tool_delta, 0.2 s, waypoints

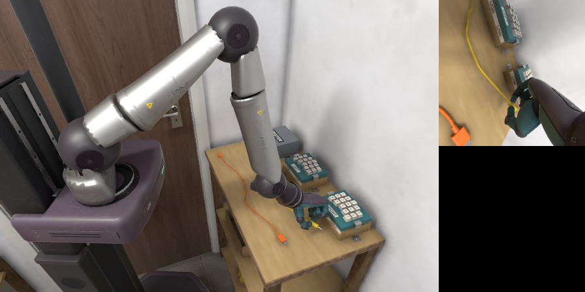R 227 670 488, 29 89 -35, 75 2 66, 2, tips 18 35 106, 19 57 108, 7 45 63, -10 43 56, -22 41 51. Base. Camera 1508, -4 60 80, 100 7 0

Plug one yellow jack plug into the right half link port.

R508505488482502463498t501509495i501491494m500500500r500499501l500500500 B500500500
